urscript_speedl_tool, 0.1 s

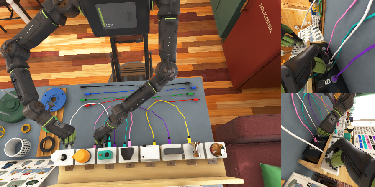R -372 840 83, 1 71 -71, 100 1 2, 0, tips 8 35 124, 18 55 125, 7 45 63, -10 43 56, -22 42 51. L -234 945 89, 3 70 -72, 100 0 4, 1, tips 15 -34 124, 17 -56 126, 7 -45 63, -10 -43 56, -22 -42 51. Base. Camera 988, -4 93 37, 100 4 0

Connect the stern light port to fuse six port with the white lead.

speedl(in_tool([0.000, 0.000, 0.000, 0.00, 0.00, 0.00]), a=5) # right
rq_move(255) # right
set_thumb([0.000, 0.000, 0.000]) # right
set_index([0.000, 0.000, 0.000]) # right
set_middle([0.000, 0.000, 0.000]) # right
set_ring([0.000, 0.000, 0.000]) # right
set_little([0.000, 0.000, 0.000]) # right
speedl(in_tool([0.000, 0.004, 0.000, 0.00, 0.00, 0.00]), a=5) # left
rq_move(255) # left
set_thumb([0.000, 0.000, 0.000]) # left
set_index([0.000, 0.000, 0.000]) # left
set_middle([0.000, 0.000, 0.000]) # left
set_ring([0.000, 0.000, 0.000]) # left
set_little([0.000, 0.000, 0.000]) # left
set_base([0.000, 0.000, 0.00])
